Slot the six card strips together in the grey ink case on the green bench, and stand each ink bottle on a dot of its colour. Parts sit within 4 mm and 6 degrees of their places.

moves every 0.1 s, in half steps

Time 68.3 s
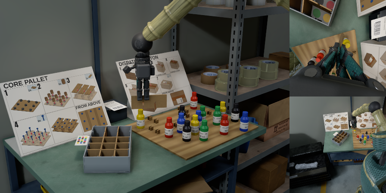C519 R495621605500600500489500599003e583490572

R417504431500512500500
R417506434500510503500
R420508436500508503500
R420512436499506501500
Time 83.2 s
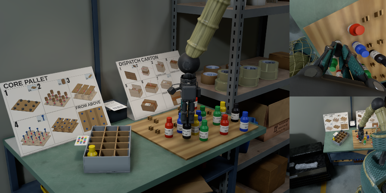C519 R543635583500600500499500600019e596472567

R501400499
R497398497
R488412495
R460440485
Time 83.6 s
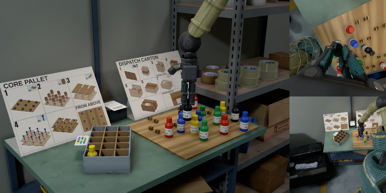C519 R542615583500600500499500600019e609460562

R428468472
R409490459
R399498456
R399504456
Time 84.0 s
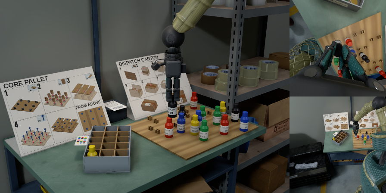C519 R524610575501600500499500600019e601464556

R402508456
R401512454
R399512456
R398514454
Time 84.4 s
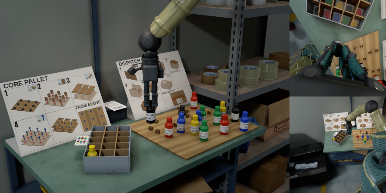C519 R502612566501600500499500600019e587473549

R401514457
R404514457
R402514456
R399516456
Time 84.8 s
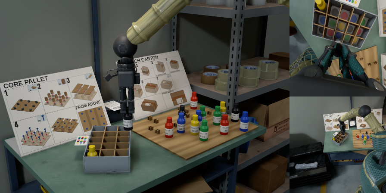C519 R480615556501600500499500600019e575487543

R401516457
R402518458500498503500
R407520460
R427520467
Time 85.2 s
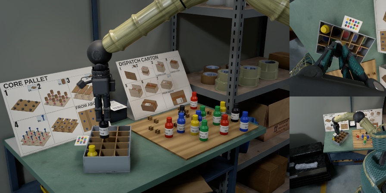C519 R459619547501600500499500600019e563505537

R448518476
R474510490
hold
hold
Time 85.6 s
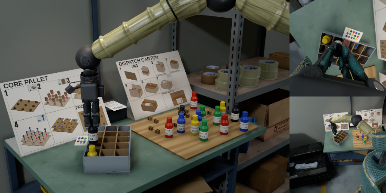C519 R452622544500600500499500600019e559513535

hold
R501514499
R501532499503500500500
R501550499
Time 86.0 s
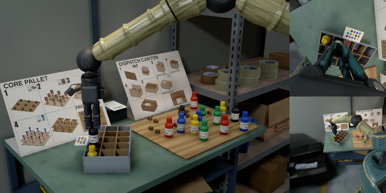C519 R452625544500600501499499600019e559514535

R500560500
R501560499
R501550499
R501536499
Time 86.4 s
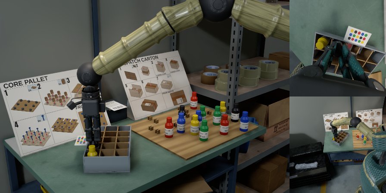C519 R452637544500600501499499600019e556521535

R501524499499500501516
hold
R501504501500500500500
hold
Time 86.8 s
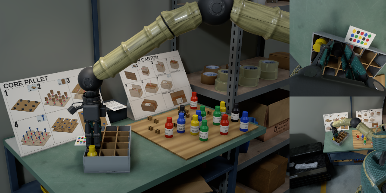C519 R452641544500600501499499600035e556523535

hold
hold
R500476500
R503456500
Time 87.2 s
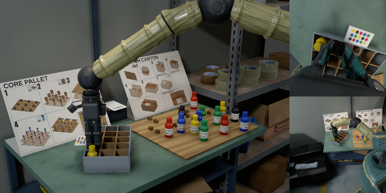C519 R452638544500600501499499600035e556522535

R519448512
R541454527
R563464547
R580476558
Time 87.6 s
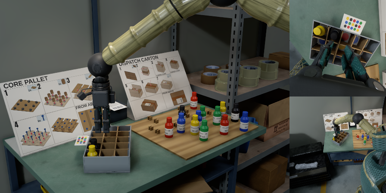C519 R463629551499600501499499600035e562509538

R587486562
R589492560
R589496560
R589496560
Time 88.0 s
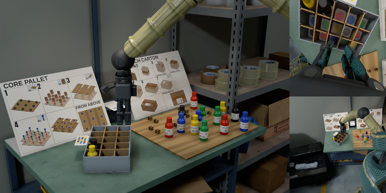C519 R482628564499600501498499600035e571494547

R587498562
R589500563
R589502563
R589502560
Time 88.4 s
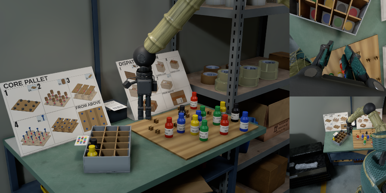C519 R501628578499600501498499600035e580485557

R587500562
R587500562
R589502560
R589502560
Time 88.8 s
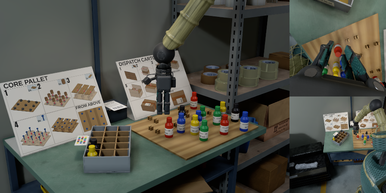C519 R520629591499600500498500600035e590478567

R589504560
R583506558
R568510547
R546510532
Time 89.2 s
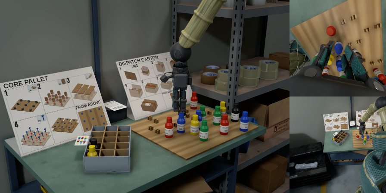C519 R537630603499600500498500600035e600475577

R522506515
R506502503
hold
hold
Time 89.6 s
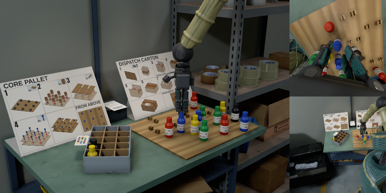C519 R538631604500600501498499600035e601475578

R501518499
R503538500499500499500
R501544499
R500536500
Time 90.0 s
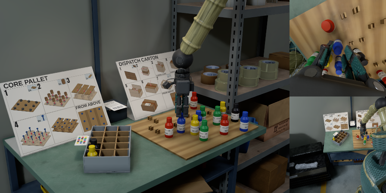C519 R539639604501600500498500600035e598479580

R501520499
hold
hold
R499498499500500500479
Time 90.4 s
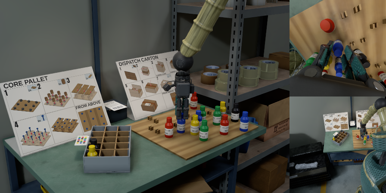C519 R539640604500600500498500600035e597481580

hold
hold
hold
R500496500
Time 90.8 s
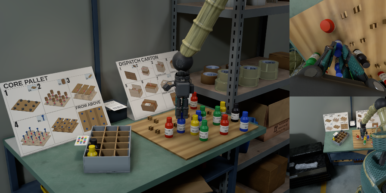C519 R539640604500600500498500600019e597481580

R500478500
R500452500
R497422494
R493402490
